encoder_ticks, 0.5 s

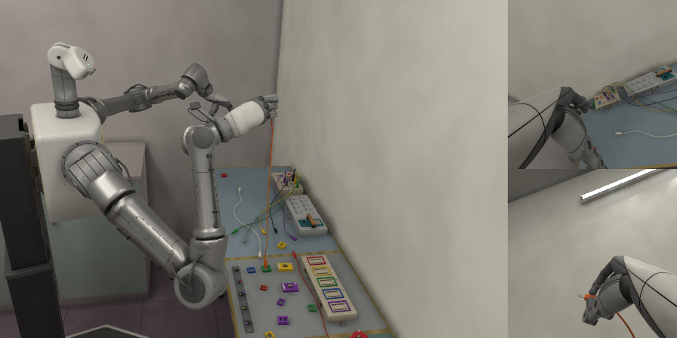R joints 29 53 35 140 -143 72 -97, 529 -335 590, 88 46 -7, 41 -69 60, 0, tips 18 39 122, 19 60 123, 7 49 68, -11 47 60. L joints 63 60 -39 124 59 -97 66, 637 224 334, 0 0 -100, -100 0 0, 104, tips 9 10 133, 25 -112 135, 7 -113 135, -11 -113 131. Torso joints 747. Base. Camera -27 -1253 901, 44 79 -42, 88 -47 5
2379,2646,2449,3635,419,2862,946,0,18,39,122,19,60,123,7,49,68,-11,47,60,2760,2727,1600,3454,2719,944,2796,104,9,10,133,25,-112,135,7,-113,135,-11,-113,131,747,0,0,2048

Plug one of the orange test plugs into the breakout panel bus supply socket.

2378,2647,2452,3636,421,2863,946,0,19,49,119,21,51,119,7,49,68,-11,47,60,2761,2727,1600,3457,2719,943,2798,104,9,10,133,25,-112,135,7,-113,135,-11,-113,131,747,47,144,2132
